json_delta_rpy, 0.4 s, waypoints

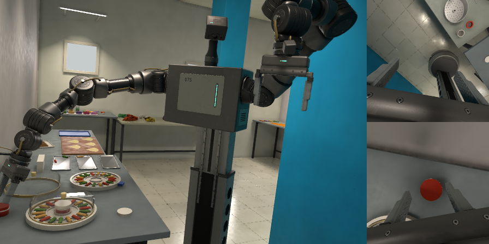R 718 -438 67, 38 -8 -92, -22 -98 0, 68. L 489 404 485, 0 0 -100, 0 -100 0, 110. Base. Camera 1261 544 509, -87 -47 -13, -49 87 9

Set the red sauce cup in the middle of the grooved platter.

{"right": {"position": {"x": 1.6, "y": -5.2, "z": -40.9}, "rotation": {"roll": -0.1, "pitch": 0.0, "yaw": 1.6}}, "left": {"position": {"x": -0.7, "y": -0.2, "z": 0.3}}}
